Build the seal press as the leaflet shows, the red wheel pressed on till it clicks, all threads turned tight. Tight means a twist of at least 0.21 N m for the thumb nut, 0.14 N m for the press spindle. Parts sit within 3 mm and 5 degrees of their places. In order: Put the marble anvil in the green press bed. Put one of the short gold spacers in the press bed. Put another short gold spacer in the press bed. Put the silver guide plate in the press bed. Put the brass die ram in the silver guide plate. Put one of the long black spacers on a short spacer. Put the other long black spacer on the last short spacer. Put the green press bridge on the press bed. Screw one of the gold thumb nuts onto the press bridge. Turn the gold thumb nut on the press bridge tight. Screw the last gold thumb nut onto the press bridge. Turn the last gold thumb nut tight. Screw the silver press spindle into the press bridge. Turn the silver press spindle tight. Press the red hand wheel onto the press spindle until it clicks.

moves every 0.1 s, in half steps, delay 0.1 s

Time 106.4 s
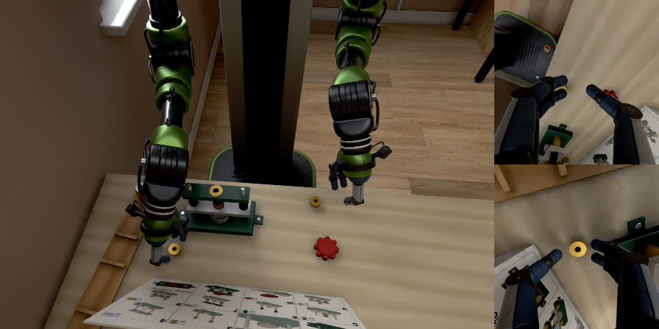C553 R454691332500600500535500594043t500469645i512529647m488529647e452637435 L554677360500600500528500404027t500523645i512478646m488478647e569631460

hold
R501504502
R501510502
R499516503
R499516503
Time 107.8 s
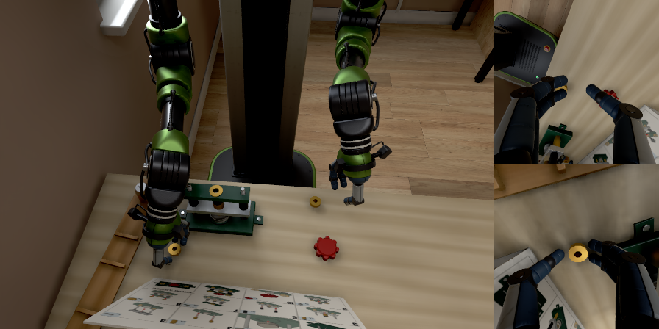C553 R454695332500600500535500594035t500474645i512525647m488525647e452637435 L554677360500600500528500404027t500523645i512478646m488478647e569631460

Rt500505500i500495500m500494500
Rt500505500i500495500m500494500
Rt500505500i500495500m500494500
Rt500499500i500494500m500499500
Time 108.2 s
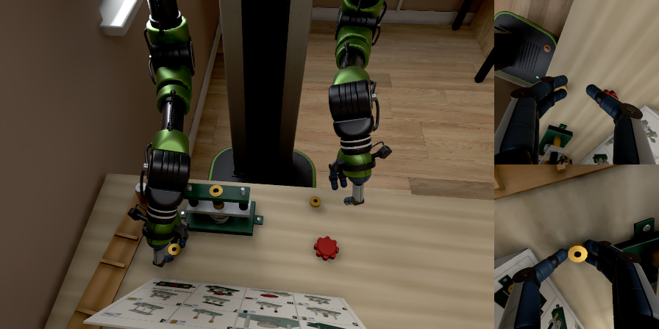C553 R454695332500600500535500594023t500479645i512520647m488519647e452637435 L554677360500600500528500404027t500523645i512478646m488478647e569631460

R499496503t500504499i500497499m500497499
R499476503t500509496i500494497m500493497
R499450503t500513495i500493496m500491496
R500416500t500510497i500494498m500493498
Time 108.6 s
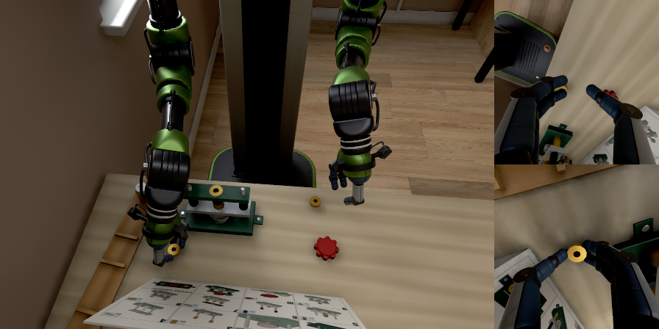C553 R454694332500600500535500594021t500480645i512518647m488517647e452637435 L554677360500600500528500404027t500523645i512478646m488478647e569631460

R501394502i500493498m500493498
R500382500t500510497i500491497m500492497
R501384502t500511496m500490496
R501402502t500512495i500489496m500489496
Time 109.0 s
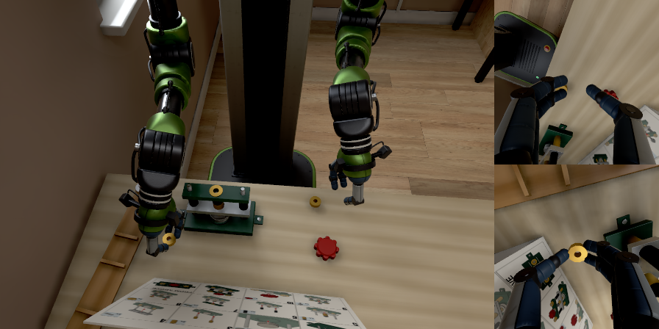C553 R454678332500600499535501593020t500481645i512519647m488517647e452637434 L554677360500600500528500404027t500523645i512478646m488478647e569631460

R501426502t500512496
R501456502
hold
hold
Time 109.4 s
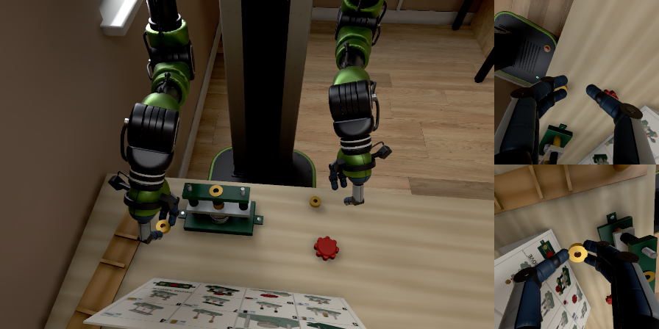C553 R454664332500600499535500594019t500481645i512518646m488517646e452636430 L554677360500600500528500404027t500523645i512478646m488478647e569631460

hold
hold
R501496502 L501496502
R501490502e499490498 L501490502e500490500
R501478502e499478498 L501478502e500478500
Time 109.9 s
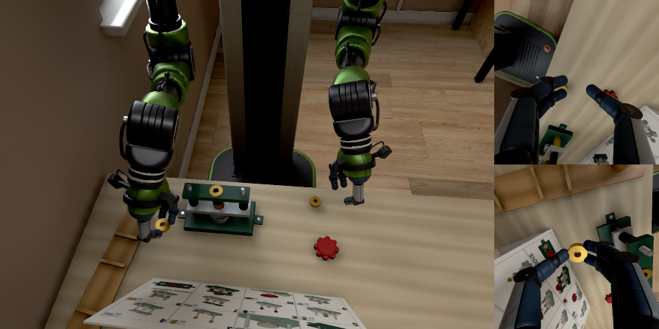C553 R454663332500600500535500594019t500481645i512518646m488517646e452636430 L554677360500600500528500404027t500523645i512478646m488478647e569631460

R498464501e499464498 L501464502e500464500
R499452503e501454497 L499452503e499456498
R499440503e500450496 L499440503e499450498
R501436502e500448496 L499436503e499450498
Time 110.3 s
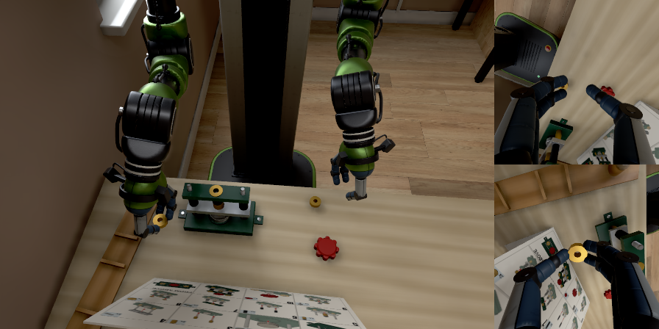C553 R454657332500600500535500594019t500481645i512518646m488517646e452631430 L554671360500600500528500404027t500523645i512478646m488478647e569627460

R501440502e500448496 L501440502e499450498
R501444502e500448496 L501446502e499450498
R501450502e499448498 L501452502e499450498
R501448502e499448498 L501450502e499450498
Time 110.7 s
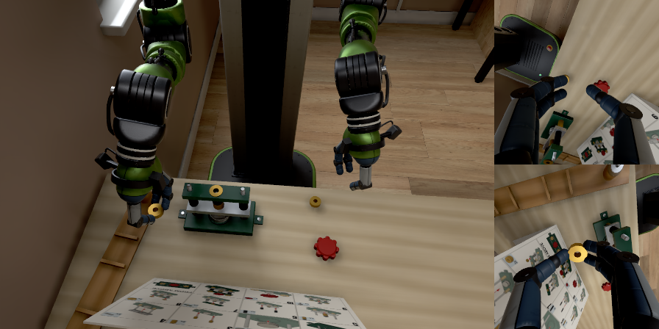C553 R454647332500600500535500594019t500481645i512518646m488517646e452623429 L554660360500600500528500404027t500523645i512478646m488478647e569618460

R499452503e500448500 L501452502e500450500
R499448503e500448500 L501448502e499450498
R499450503e500448500 L499450503e500448500
R501446502e499448498 L499448503e499448498
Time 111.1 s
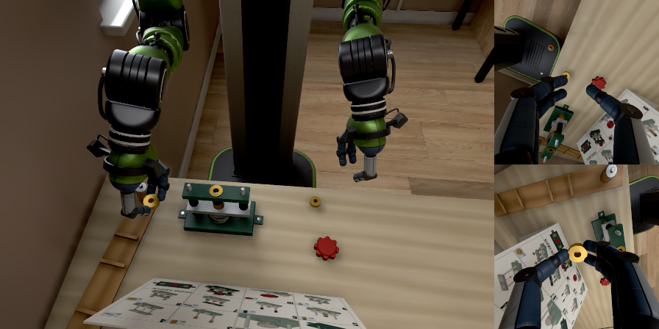C553 R454638332500600500535500594019t500481645i512518646m488517646e452614429 L554652360500600500528500404027t500523645i512478646m488478647e569609460

R501446502e501448497 L499446503e499448498
R501448502e499448498 L501448502e499448498
R501446502e499448498 L501446502e499448498
R499448503e499448498 L501448502e499448498
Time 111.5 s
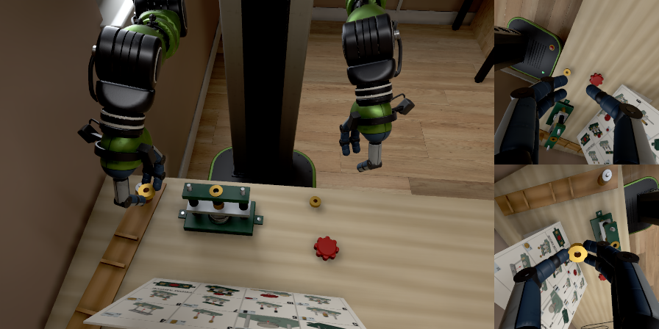C553 R454629332500600500535500594019t500481645i512518646m488517646e452605429 L554643360500600500528500404027t500523645i512478646m488478647e569600460

R499448503e500448500 L501448502e499448498
R499448503e499448498 L501448502e499448498
R501448502e499448498 L499448503e499448498
R501448502e499448498 L499448503e500448500
